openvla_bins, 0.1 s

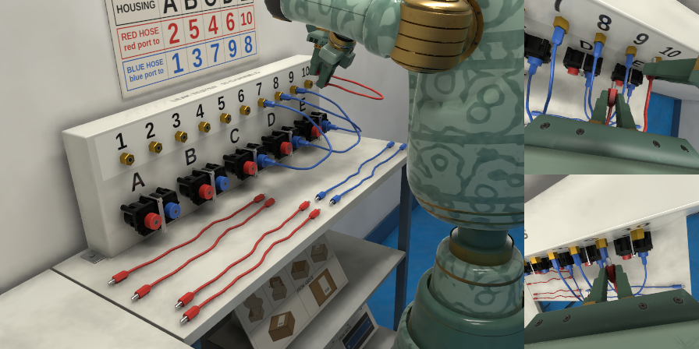R 150 -294 1412, -26 91 31, 60 -10 80, 15. L 164 -249 1332, -25 63 73, 58 -51 64, 15. Base. Camera 554, -6 -92 -40

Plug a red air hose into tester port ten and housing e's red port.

128 128 128 128 128 128 1 128 128 128 128 128 128 0 127 116 128
